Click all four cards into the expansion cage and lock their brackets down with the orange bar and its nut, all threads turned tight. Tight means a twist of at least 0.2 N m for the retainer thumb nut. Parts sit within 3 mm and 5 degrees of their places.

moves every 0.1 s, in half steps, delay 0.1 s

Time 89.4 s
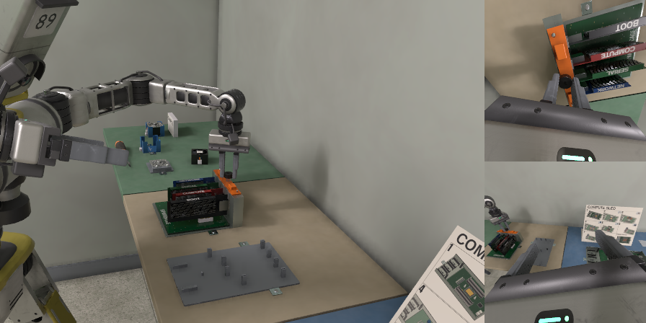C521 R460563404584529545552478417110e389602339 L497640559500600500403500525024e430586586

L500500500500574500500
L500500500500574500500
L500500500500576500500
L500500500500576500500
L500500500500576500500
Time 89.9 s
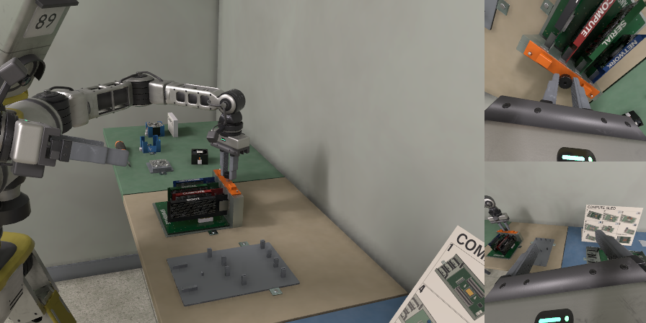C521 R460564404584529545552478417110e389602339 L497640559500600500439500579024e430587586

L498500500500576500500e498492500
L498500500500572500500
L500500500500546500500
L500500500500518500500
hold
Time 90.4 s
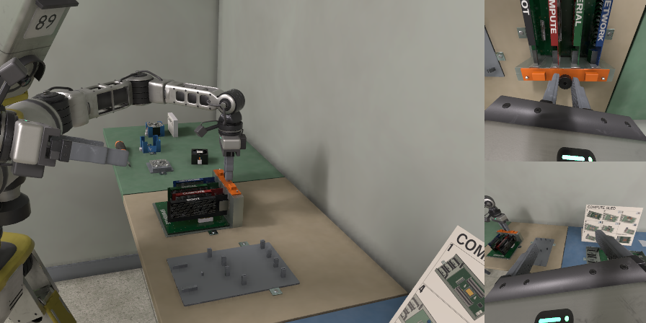C521 R460563404584529545552478417110e389602339 L497640559500600500488500599024e430586586

hold
L500500500500502500516
hold
hold
hold
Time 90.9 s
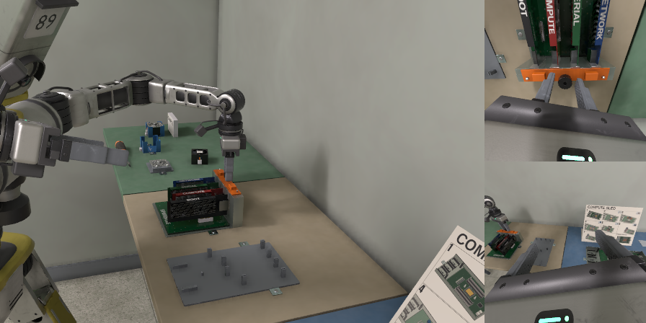C521 R460563404584529545552478417110e389602339 L497640559500600500489500599040e430586586

L500488500
L500466500
L496446500500500498500
L486436496503500492500
L479440493506500485500
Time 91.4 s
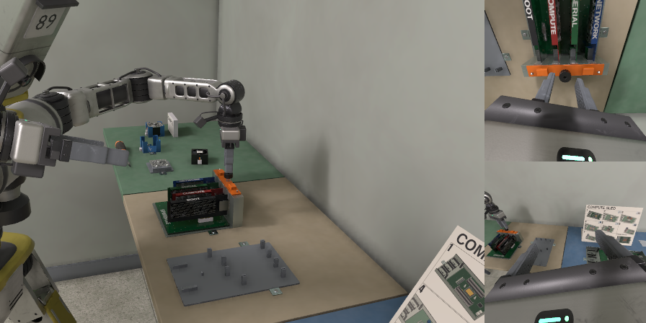C521 R460564404584529545552478417110e389602339 L496630558503600501489500599040e429583587

L473456491507500477500
L469470490510500471500
L465474490510500469500
L465476488508500471500
L469480490507500475500
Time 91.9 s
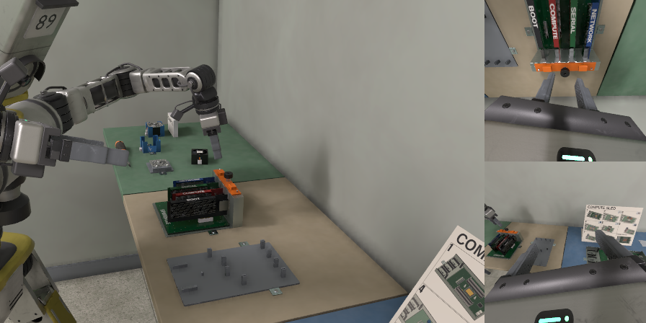C521 R460563404584529545552478417110e389602339 L487621556528596509489494599040e416583593

L477484493506500481500
L483488494506500487500
L488492497503500492500
L494496499500500496500
hold
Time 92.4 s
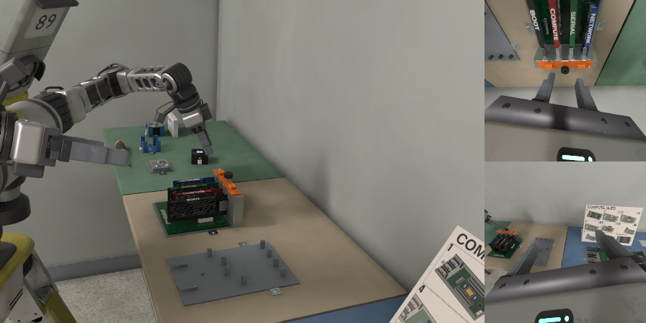C521 R460563404584529545552478417110e389602339 L483618554539591513488492599040e410584595

hold
hold
hold
hold
hold
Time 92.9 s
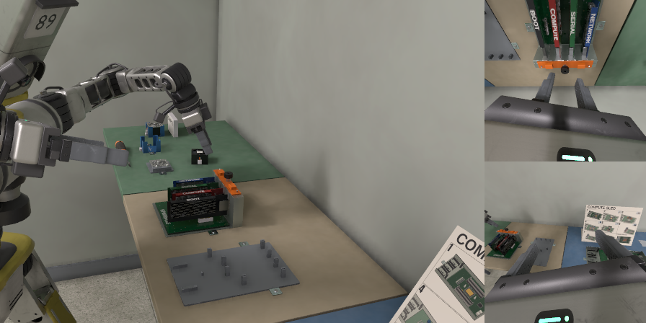C521 R460563404584529545552478417110e389602339 L483618554539591512488492599040e410584595

hold
hold
hold
hold
hold
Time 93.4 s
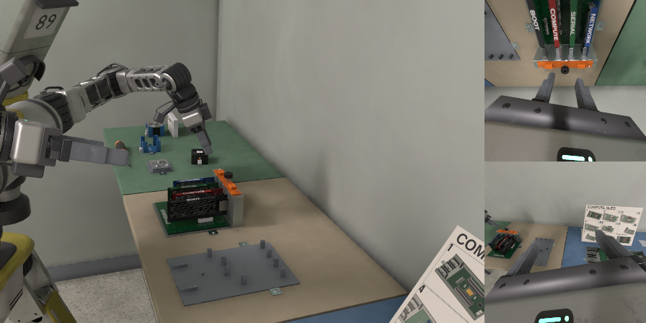C521 R460563404584529545552478417110e389602339 L483618554539591512488492599040e410584595

done
